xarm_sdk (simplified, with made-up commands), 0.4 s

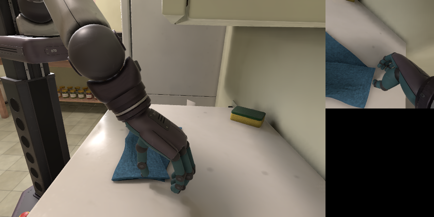R 680 -212 879, -8 -4 -100, 93 36 -9, 42, tips 15 18 125, 21 75 125, 4 75 126, -13 76 122, -28 78 109. Camera 814 -469 1135, -42 82 -39, 88 47 3
arm.set_servo_cartesian([679.8, -212.2, 878.9, -174.8, 0.2, 111.0])
arm.set_gripper_position(372)
arm.move_thumb(15.0, 18.0, 124.5)
arm.move_index(20.7, 74.8, 125.0)
arm.move_middle(4.1, 75.2, 125.5)
arm.move_ring(-13.0, 75.6, 121.6)
arm.move_little(-27.6, 77.9, 109.4)

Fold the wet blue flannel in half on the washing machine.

arm.set_servo_cartesian([674.5, -206.4, 899.2, -174.7, 0.2, 111.5])
arm.move_thumb(14.9, 17.7, 124.2)
arm.move_index(20.7, 74.9, 124.9)
arm.move_middle(4.0, 75.8, 126.1)
arm.move_ring(-12.9, 75.6, 121.5)
arm.move_little(-28.0, 78.1, 108.9)
